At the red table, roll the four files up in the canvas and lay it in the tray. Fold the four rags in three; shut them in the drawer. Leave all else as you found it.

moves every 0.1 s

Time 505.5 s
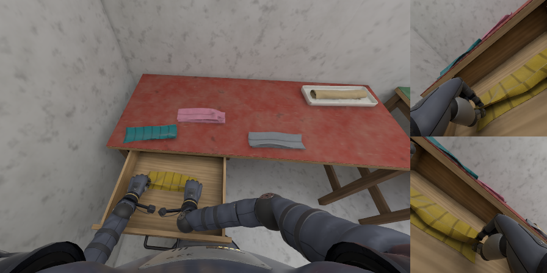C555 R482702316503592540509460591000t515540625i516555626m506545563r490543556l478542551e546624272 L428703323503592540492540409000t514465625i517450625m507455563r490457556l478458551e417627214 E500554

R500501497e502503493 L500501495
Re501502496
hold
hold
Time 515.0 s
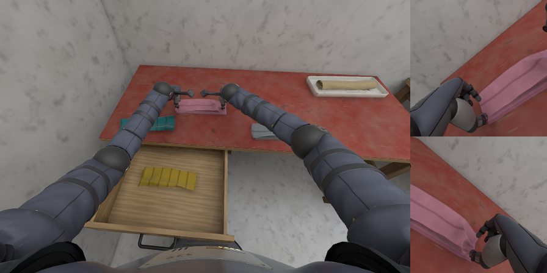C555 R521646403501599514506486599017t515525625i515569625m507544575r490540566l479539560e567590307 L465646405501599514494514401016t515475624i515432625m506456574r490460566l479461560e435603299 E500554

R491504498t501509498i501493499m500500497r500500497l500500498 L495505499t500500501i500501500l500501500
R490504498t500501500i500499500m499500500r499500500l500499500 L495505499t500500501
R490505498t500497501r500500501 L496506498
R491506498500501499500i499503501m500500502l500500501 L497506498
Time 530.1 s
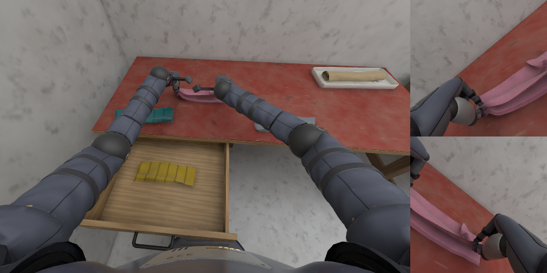C555 R516632408503594534508466594000t514539625i516552626m507545563r490543556l478541551e566589308 L465632414501598520492520402000t515464625i517448626m506455563r490457556l478458551e437595305 E500554

hold
hold
hold
R501496500 L500498499501500500500
R501492501499500500500 L500495499
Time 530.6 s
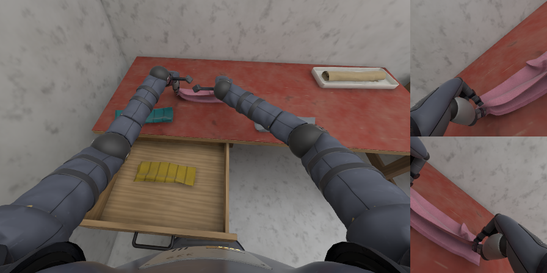C555 R516631408503594534508466594000t514539625i516552626m507545563r490543556l478541551e566589308 L465632414501598520492520402000t515464625i517448626m506455563r490457556l478458551e437595305 E500554

R501489502498500500500 L500493498501500500500
R501488501497500500500 L499491498
R501488501497500500500 L499491498501500500500
R502488502497500500500 L499491499502500499500
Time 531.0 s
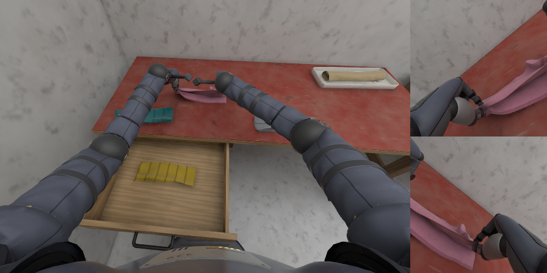C555 R516626408503595530508470595000t514539625i516552626m507545563r490543556l478541551e566586309 L464628414501598522492522403000t515464625i517448626m506455563r490457556l478458551e435596304 E500554

R502489502 L500493498
R501491501498500500500 L500494498501500500500
L500496499
R500499500
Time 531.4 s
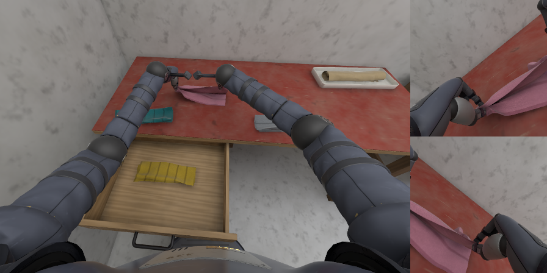C555 R517622409503596527508473596000t514539625i516552626m507545563r490543556l478541551e566584310 L464625413502597524492524403000t515464625i517447626m506455563r490457556l478458551e434596304 E500554

hold
hold
hold
R500503500502500500500 L499503499
R500507499504500500500 L499505497501500500500
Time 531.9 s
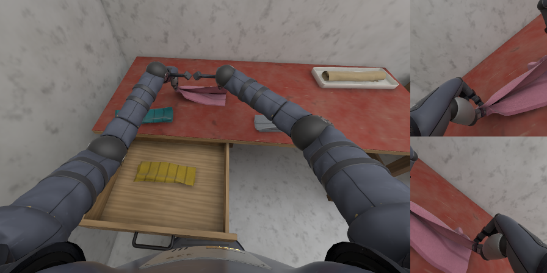C555 R517623409503596529508471595000t514539625i516552626m507545563r490543556l478541551e566584310 L464625413502597524492524403000t515464625i517447626m506455563r490457556l478458551e434597304 E500554

R501511499505500500500 L499508494502500500500
R501512498507500500500 L499511492502500500500
R500514497508500499500e506510494 L499512493
R500514495507500499500 L499512495501500500500
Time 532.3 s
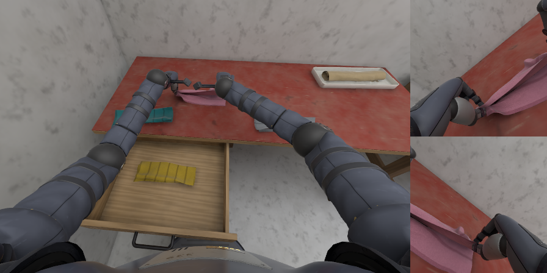C555 R517628408504592539507461592000t514539625i516552626m507545563r490543556l478541551e568588308 L464629410502597526492526404000t516464625i517447626m506455563r490457556l478458551e432601300 E500554

R500514494506500499500 L499511497502500500500
R500514493506500500500 L499512498
R500512492505500500500 L499511499501500500500
R500512492505500500500 L499511499502500499500
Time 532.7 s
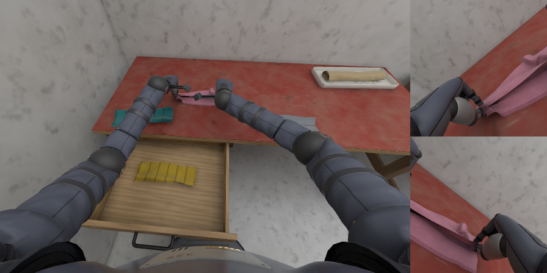C555 R516633405504589546507454588000t514539625i516552626m507545563r490543556l478541551e570593305 L463634409502596528492528404000t516464625i517447626m506455563r490457556l478458551e432603298 E500554

R500513492505500499500 L499511499
R500512492504500499500 L499511500501500500500
R499511493504500500500 L500509500
R499509494503500500500 L500509500501500500500
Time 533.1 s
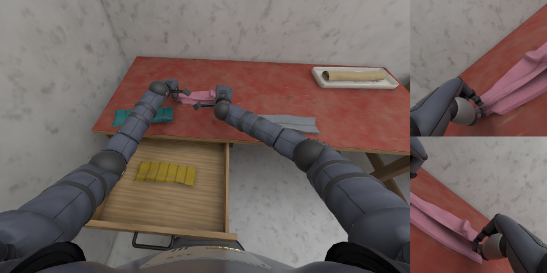C555 R516637402505585552507448585000t514539625i516552626m507545563r490543556l478541551e571598301 L463638409502595530492530405000t516464625i517447626m506455563r490457556l478458551e432605297 E500554

R500506496502500500500 L499506500
hold
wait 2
Rt503525489i505476488m500500501r500500501
R500500499t502512495i502489495m500499505r500499502l500499501
